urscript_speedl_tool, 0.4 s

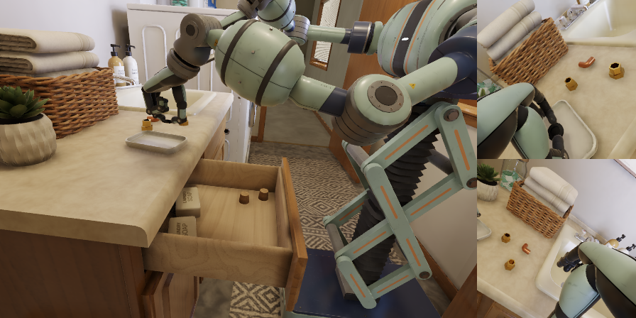R -43 45 818, 0 100 0, -100 0 10, 96, tips 15 -12 123, 21 106 124, 4 106 125, -13 107 122. L -154 178 550, 0 100 1, 91 0 -42, 11, tips 17 -28 107, 18 -63 108, 6 -44 65, -10 -42 58. Camera 403, 3 42 91, 100 -7 0

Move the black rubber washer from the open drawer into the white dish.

speedl(in_tool([0.000, 0.000, 0.000, 0.00, 0.00, 0.00]), a=5) # right
rq_move(0) # right
set_thumb([0.000, 0.000, 0.000]) # right
set_index([0.000, 0.000, 0.000]) # right
set_middle([0.000, 0.000, 0.000]) # right
set_ring([0.000, 0.000, 0.000]) # right
speedl(in_tool([0.010, -0.051, 0.001, -0.01, -0.01, 0.01]), a=5) # left
rq_move(237) # left
set_thumb([0.000, 0.000, 0.000]) # left
set_index([0.000, 0.000, 0.000]) # left
set_middle([0.000, 0.000, 0.000]) # left
set_ring([0.000, 0.000, 0.000]) # left
